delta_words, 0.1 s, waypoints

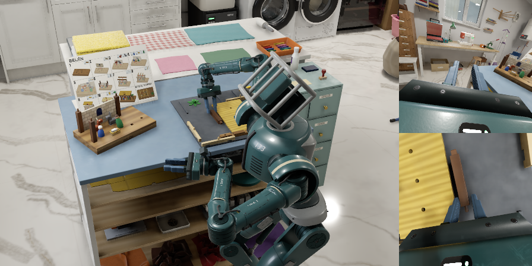R 66 1195 2013, 15 91 -39, -93 0 -37, 28. L -113 1039 1356, -100 0 7, 7 1 100, 30. Base. Camera 1225, 0 55 83, 100 0 0

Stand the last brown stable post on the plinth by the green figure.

R down 3 tipaway 0 L up 1 B500500500
